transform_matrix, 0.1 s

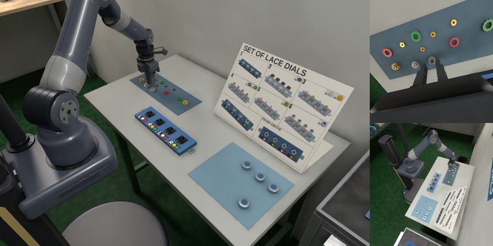R 518 250 44, 0 1 -100, 1 -100 -1, 24. Base. Camera -6 -703 710, 45 61 -65, 77 -63 -6
matrix: 1.000 0.013 0.003 0.518 0.013 -1.000 0.008 0.250 0.003 -0.008 -1.000 0.044; gripper: 0.024
base: 0.000 0.000 0.000

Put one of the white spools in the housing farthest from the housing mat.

matrix: 1.000 0.013 0.003 0.518 0.013 -1.000 0.008 0.250 0.003 -0.008 -1.000 0.042
